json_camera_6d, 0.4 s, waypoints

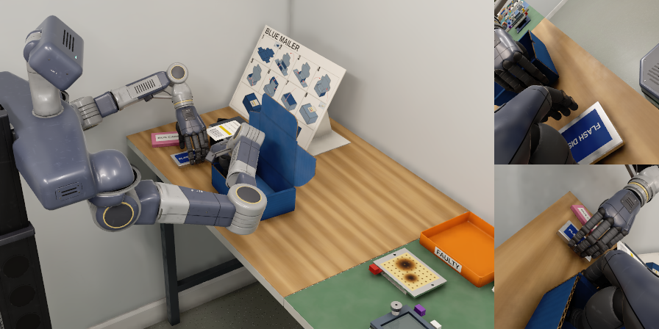R -73 26 2190, -1 74 67, -55 -57 62, 3, tips 16 31 124, 22 50 125, 6 49 126, -12 53 120, -27 51 109. L -179 -36 2302, 1 86 51, -40 -46 79, 87, tips 15 4 124, 21 -98 125, 4 -98 126, -13 -98 122, -28 -98 106. Base. Camera 1221, 0 -85 -53
{"right": {"position": [-0.073, 0.026, 2.190], "rotation": [-0.837, 0.361, -0.412, -0.548, -0.566, 0.616], "gripper": 0.003, "thumb": [0.016, 0.031, 0.124], "index": [0.022, 0.050, 0.125], "middle": [0.006, 0.049, 0.126], "ring": [-0.012, 0.053, 0.120], "little": [-0.027, 0.051, 0.109]}, "left": {"position": [-0.179, -0.036, 2.302], "rotation": [-0.916, 0.215, -0.340, -0.402, -0.463, 0.790], "gripper": 0.087, "thumb": [0.015, 0.004, 0.124], "index": [0.021, -0.098, 0.125], "middle": [0.004, -0.098, 0.126], "ring": [-0.013, -0.098, 0.122], "little": [-0.028, -0.098, 0.106]}, "base": [0.000, 0.000, 0.000]}

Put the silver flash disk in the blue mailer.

{"right": {"position": [-0.073, 0.026, 2.190], "rotation": [-0.837, 0.362, -0.411, -0.547, -0.571, 0.611], "gripper": 0.000, "thumb": [0.017, 0.063, 0.110], "index": [0.019, 0.034, 0.117], "middle": [0.005, 0.038, 0.120], "ring": [-0.012, 0.053, 0.120], "little": [-0.027, 0.051, 0.109]}, "left": {"position": [-0.179, -0.026, 2.309], "rotation": [-0.915, 0.215, -0.341, -0.403, -0.461, 0.791], "gripper": 0.086, "thumb": [0.015, 0.003, 0.124], "index": [0.021, -0.097, 0.125], "middle": [0.004, -0.097, 0.126], "ring": [-0.012, -0.098, 0.122], "little": [-0.028, -0.098, 0.106]}, "base": [0.000, 0.000, 0.001]}
